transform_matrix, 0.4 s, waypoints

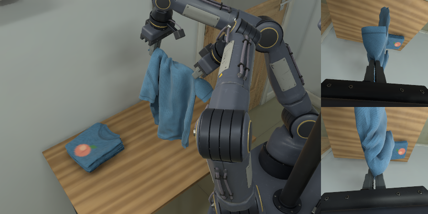R 546 11 530, 26 0 -97, 0 100 0, 4. L 358 10 528, 58 -1 -82, 1 100 0, 2. Base. Camera -76 630 1105, 50 -52 -69, -73 -68 -2
right matrix: -0.965 0.002 0.261 0.546 0.002 1.000 0.002 0.011 -0.261 0.003 -0.965 0.530; gripper: 0.004
left matrix: -0.817 0.007 0.577 0.358 0.004 1.000 -0.006 0.010 -0.577 -0.003 -0.817 0.528; gripper: 0.002
base: 0.000 0.000 0.000

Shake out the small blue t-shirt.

right matrix: -0.966 0.002 0.257 0.547 0.004 1.000 0.006 0.004 -0.257 0.007 -0.966 0.524
left matrix: -0.820 0.007 0.572 0.358 0.006 1.000 -0.003 0.002 -0.572 0.001 -0.820 0.523; gripper: 0.004
